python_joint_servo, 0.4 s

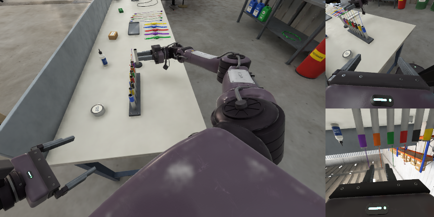R joints 56 65 -70 55 3 73 75, 635 -406 174, 50 86 1, -86 50 0, 32. L joints 24 58 -18 138 -65 8 -127, 359 44 168, 12 -82 -56, -97 1 -23, 110. Torso joints 708. Camera 108 -53 550, 42 -42 -81, -71 -71 0
right.servo_j([0.985, 1.139, -1.218, 0.952, 0.052, 1.277, 1.317])
right.gripper.move(0.032)
left.servo_j([0.414, 1.012, -0.319, 2.411, -1.136, 0.135, -2.218])
left.gripper.move(0.110)
torso.move(0.708)

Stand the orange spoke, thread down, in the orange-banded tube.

right.servo_j([0.970, 1.285, -1.142, 0.968, 0.015, 1.398, 1.360])
left.servo_j([0.414, 1.012, -0.319, 2.408, -1.137, 0.136, -2.220])
